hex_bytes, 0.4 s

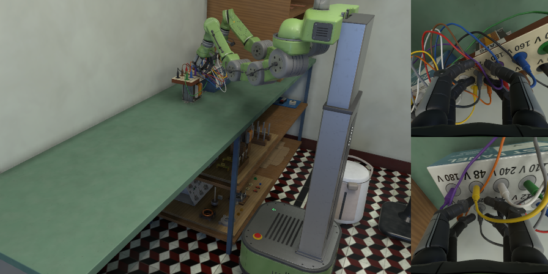R 79 575 2254, -25 95 17, -54 1 -84, 15, tips 18 -15 147, 18 16 146, -18 16 147, -18 -16 147. L -3 579 1982, -18 95 24, -84 -2 -54, 16, tips 18 15 147, 18 -17 148, -18 -16 146, -18 16 147. Base. Camera 742, 1 44 90, 100 -3 0

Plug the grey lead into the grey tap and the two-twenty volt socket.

7A680C7377E8814808E2C8008008008007F680C8008008008008077F07A680271682A81C7F2E6D8008008008008107F4800800800800800800800800800
